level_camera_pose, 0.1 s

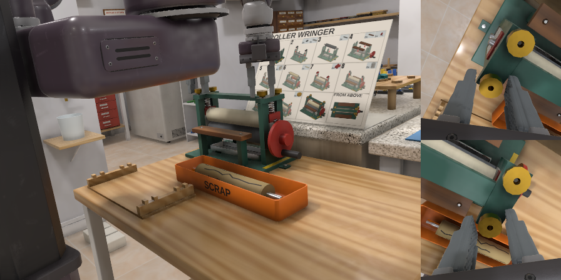R 116 123 877, 0 100 0, 98 0 -19, 36. L -49 122 1067, -1 100 0, 88 0 -48, 36. Base. Camera 324, -3 26 97, 99 10 0
R529531469500600500598500481036 L488530517499600500588500452036 B500500500

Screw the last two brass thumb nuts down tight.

R529531469500600500600500507036 L488530517499600499597500476036
